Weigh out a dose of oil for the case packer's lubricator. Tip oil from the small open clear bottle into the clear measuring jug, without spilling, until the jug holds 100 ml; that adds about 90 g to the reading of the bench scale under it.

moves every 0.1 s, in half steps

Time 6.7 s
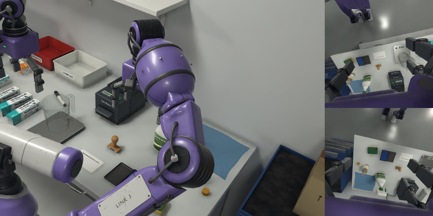C536 R501649444500600500418500558128e526622372 L411647468500600500418500558128e338621447

R500500500500500500460
R502502501499502502500
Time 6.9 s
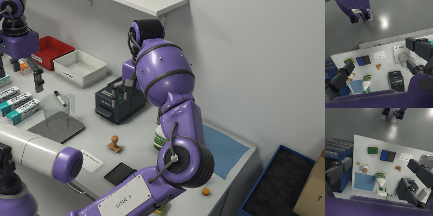C536 R501649444500600500418500558128e526622372 L411647468500600500418500558128e338621447

R504506501501504504500e510510501
R508514502502508507500e518522501
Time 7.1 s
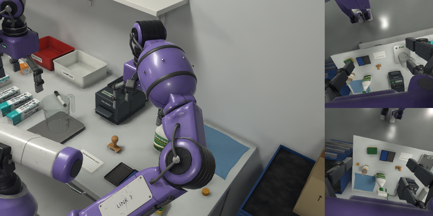C536 R501650444498600501420498560118e527623372 L411647468500600500418500558128e337621447

R514520502501514511500e524526496
R522528502502520515500
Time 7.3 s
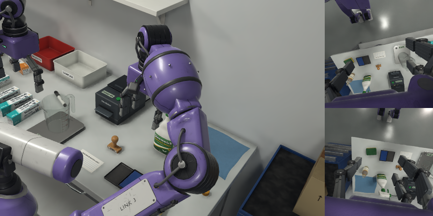C536 R502652444495600501423495563090e529626371 L411647468500600500418500558128e338621447

R526532505503524519500
R528538503502528523500
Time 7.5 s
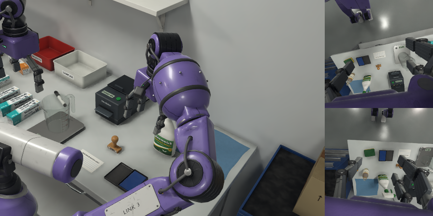C536 R505655445488599503429489570088e532629369 L411647468500600500418500558128e337621447

R528540505504530524500
R529540506504530524500
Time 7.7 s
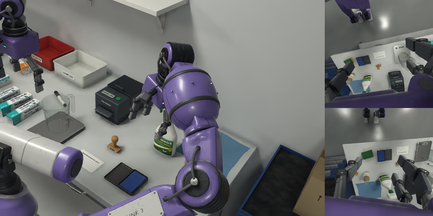C536 R509661446477597507442480579088e536633366 L411647468500600500418500558128e337621447

R529540506504528524500
R529540506504528524500
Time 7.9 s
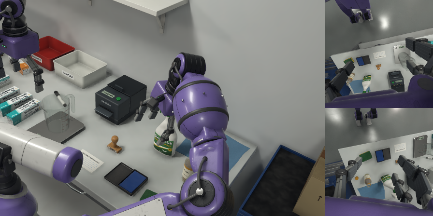C536 R512665446469594512453474584088e538637362 L411647468500600500418500558128e337621447

R530540504504530524500
R530540504504530524500e515528459
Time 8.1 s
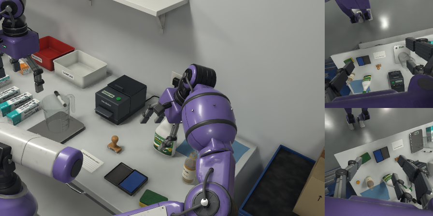C536 R516670447463591517466469589088e541641358 L411647468500600500418500558128e337621447

R529538506504530524500
R529538506504530524500
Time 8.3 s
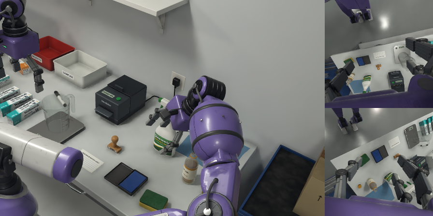C536 R519674447457587523480465592088e542644354 L411647468500600500418500558128e337621447

R529540506504528524500
R529540506504528522500
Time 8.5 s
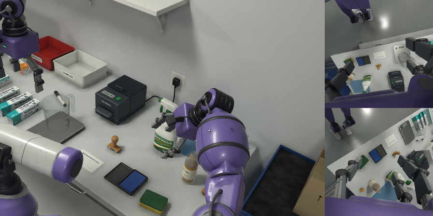C536 R521678448453584528490463592088e544648350 L411647468500600500418500558128e337621447

R529540506504530522500
R529540506504530524500
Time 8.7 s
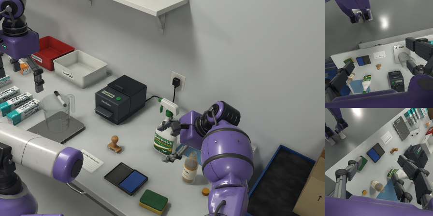C536 R525683449449578537507461592088e545651345 L411647468500600500418500558128e337621447

R530538504504530524500
R531538506504530524500
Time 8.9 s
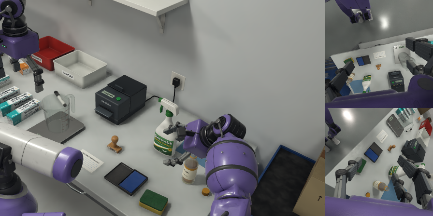C536 R529687449446572544521461590088e545654341 L411647468500600500418500558128e337621447

R531540506504530524500
R531540506504530524500
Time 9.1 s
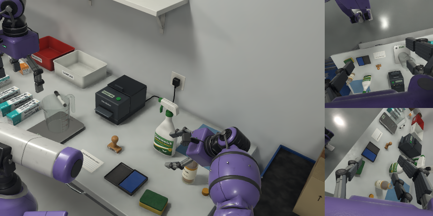C536 R532692450445566551535463586088e545657338 L411647468500600500418500558128e337621447

R532538504504530522500
R530538504504528522500
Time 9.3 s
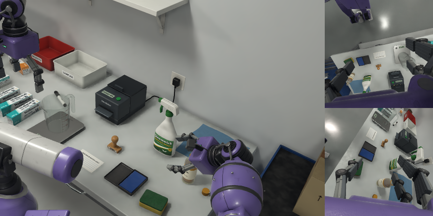C536 R536696451446561558548465581088e545659334 L411647468500600500418500558128e337621447

R529540506504528524500
R531540506504530524500
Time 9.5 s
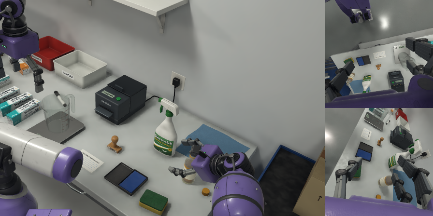C536 R539701451447555565559469574088e545661332 L411647468500600500418500558128e337621447

R531540506504530524500
R531540506504530524500
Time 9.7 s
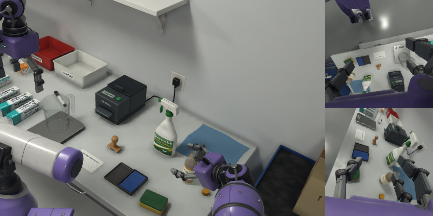C536 R543705452450549572570474566088e545663330 L411647468500600500418500558128e337621447

R532540504503530521500
R531542506503530521500
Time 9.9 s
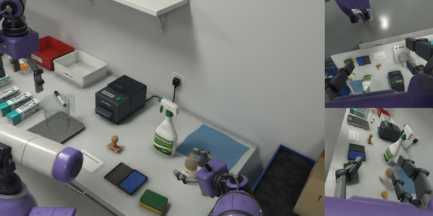C536 R546710453455544578579480557088e545664328 L411647468500600500418500558128e337621447

R533544509504530524500
R539552510504530524500
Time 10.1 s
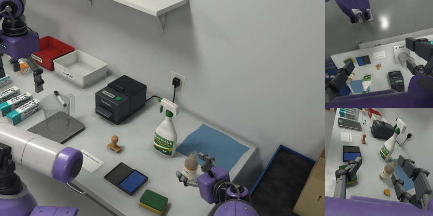C536 R550715454460539583587487547088e545666327 L411647468500600500418500558128e337621447

R542562511504530524500
R546574514503526519500e512514526
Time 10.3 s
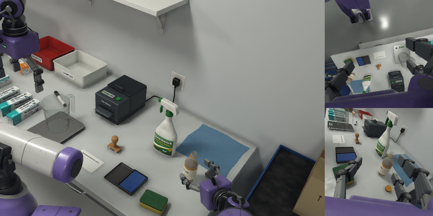C536 R554720455465535587591493540088e546667329 L411647468500600500418500558128e337621447

R548584521502522515500e517518544
R540578527503516511500
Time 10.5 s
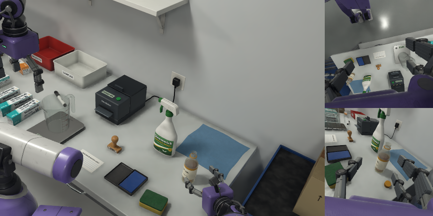C536 R560732457471532590595499531088e548669334 L411647468500600500418500558128e337621447

R524570525
R511548522
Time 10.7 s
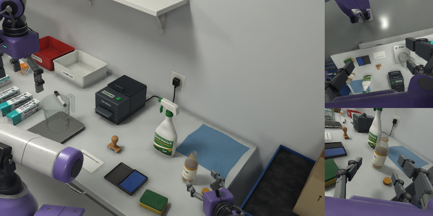C536 R563739460472531591596500529088e550673339 L411647468500600500418500558128e337621447

R500528516
R497512512
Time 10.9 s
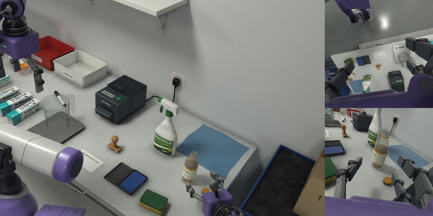C536 R563741462472531591596500529088e551675342 L411647468500600500418500558128e337621447

R499504504
hold
hold
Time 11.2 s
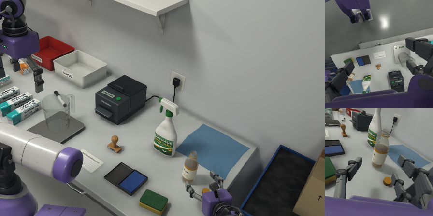C536 R563741462472531591596500529088e551675342 L411647468500600500418500558128e337621447

R499500502
R497502510
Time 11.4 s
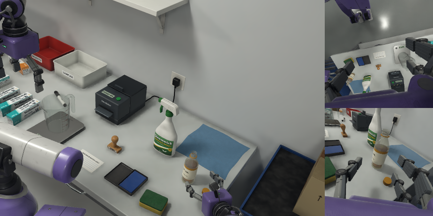C536 R563741462473531591596500529088e551675342 L411647468500600500418500558128e337621447

R494508521
R491514541
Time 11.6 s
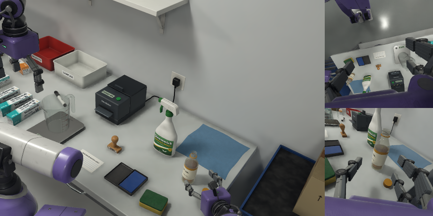C536 R562742464472531591596500529088e551676344 L411647468500600500418500558128e338621447

R486518558
R481522570e507520560
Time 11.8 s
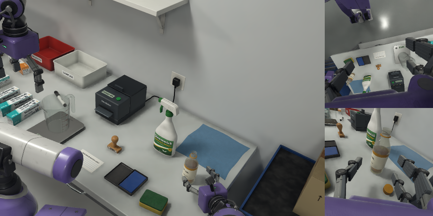C536 R560745473472531591596500529088e552678349 L411647468500600500418500558128e338621447

R481524571e504520563
R481520563
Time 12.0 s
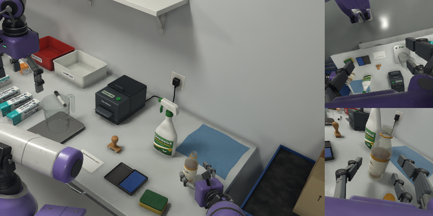C536 R559747479472531591596500529088e553681357 L411647468500600500418500558128e338621447

R485518550
R491512535
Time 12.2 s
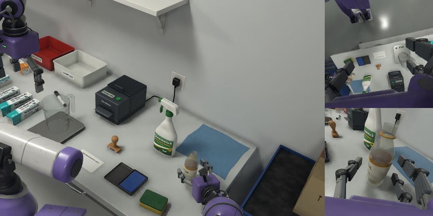C536 R557749486472531591596500529088e553683362 L411647468500600500418500558128e337621447

R494508523
R495504511
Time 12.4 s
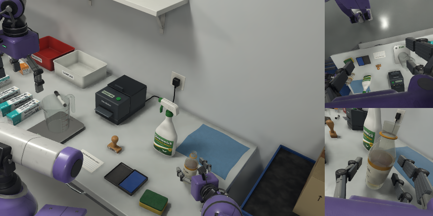C536 R556750488472531591596500529088e553684364 L411647468500600500418500558128e337621447

hold
hold
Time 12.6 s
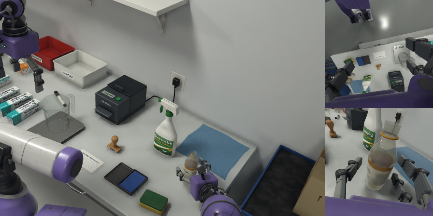C536 R556750488472531591596500529088e553684364 L411647468500600500418500558128e337621447

R502500499500502500460
R500500500500500500460
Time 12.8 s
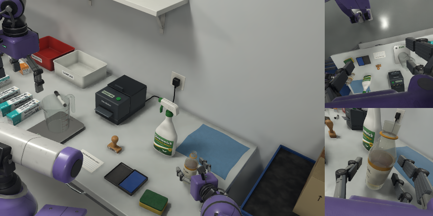C536 R556750488473531591596500528088e553685364 L411647468500600500418500558128e337621447

R500500500500500500460
R499498502500500500460
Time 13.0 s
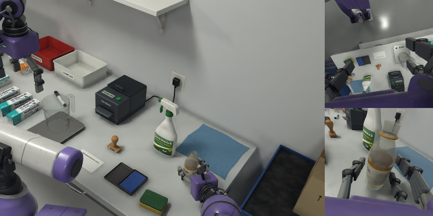C536 R556750488473531591596500529064e553685364 L411647468500600500418500558128e337621447

R500500500500500500460
R500500500500500500460
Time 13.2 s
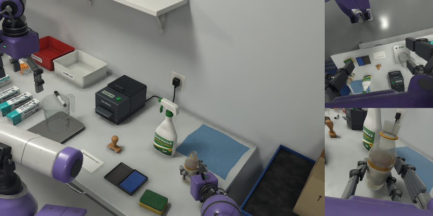C536 R556750488473531591596500529053e553685364 L411647468500600500418500558128e337621447

R500500500500500500490
R500500500500500500490
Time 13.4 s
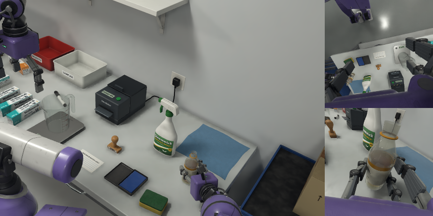C536 R556750488473531591596500529053e553685364 L411647468500600500418500558128e337621447

R500500500500500500490
hold
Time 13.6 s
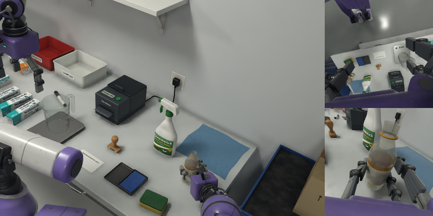C536 R556750488473531591596500529053e553685364 L411647468500600500418500558128e337621447

hold
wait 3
R500492500
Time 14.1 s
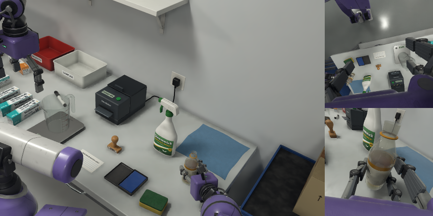C536 R556750488473531591596500529053e553685364 L411647468500600500418500558128e337621447

R500482500
R498466499
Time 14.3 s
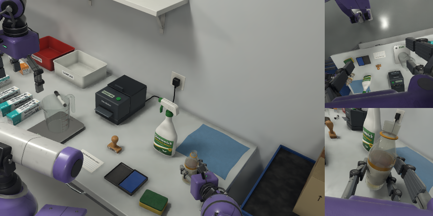C536 R556748488473531591596500529053e553683364 L411647468500600500418500558128e337621447

R494452500
R486434505e497454489
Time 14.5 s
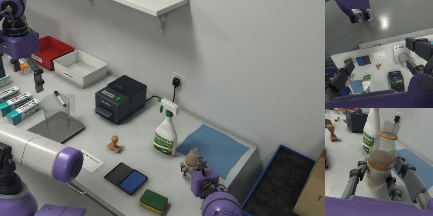C536 R555743488473531591596500529053e553681362 L411647468500600500418500558128e337621447

R473428509
R447430519
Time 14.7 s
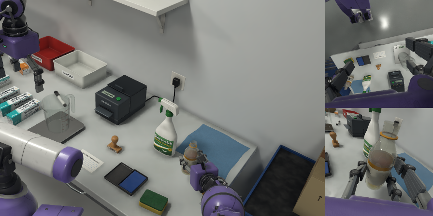C536 R553735489473531591596500529053e552675361 L411647468500600500418500558128e337620447

R427442526
R411458532
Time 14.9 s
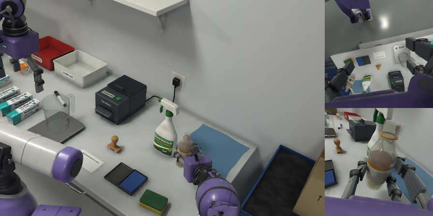C536 R545729492473531591596500528053e552672361 L411647468500600500418500558128e337620447

R404474532
R402484534
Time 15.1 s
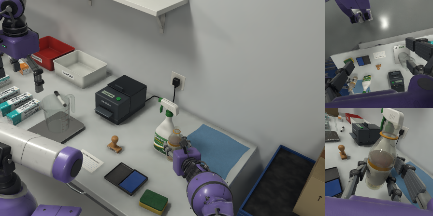C536 R534726496473531591596500528053e552673362 L411647468500600500418500558128e337620447

R402486534
R401486536
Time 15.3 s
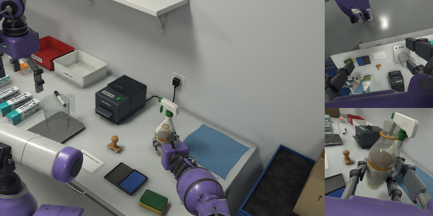C536 R523724500473531591596500528053e552677365 L411647468500600500418500558128e337620447

R403484536502502501500e500566539
R404484541e495568550
